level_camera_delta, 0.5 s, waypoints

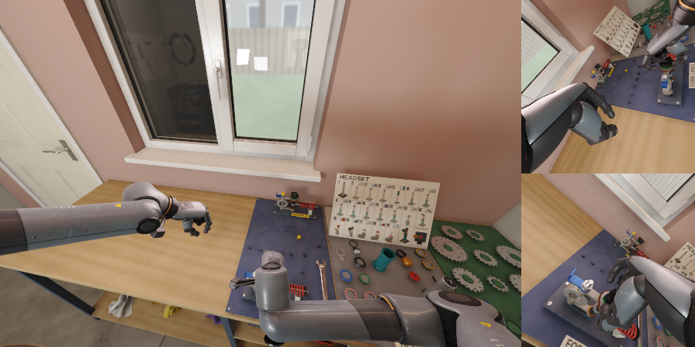R 24 608 276, 0 100 1, 16 -1 99, 25, tips 16 18 108, 26 74 109, 6 44 75, -13 40 67. L -202 494 367, 1 100 1, -78 1 -62, 3, tips 17 -32 123, 25 -60 125, 6 -44 75, -13 -40 66. Base. Camera 728, 0 58 82, 100 0 0

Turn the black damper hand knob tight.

R519502490500500500499t502501499i500500500m500500500r500500500 L500502503500500500501t500500500i500500500m500500500r500500500 B501500501
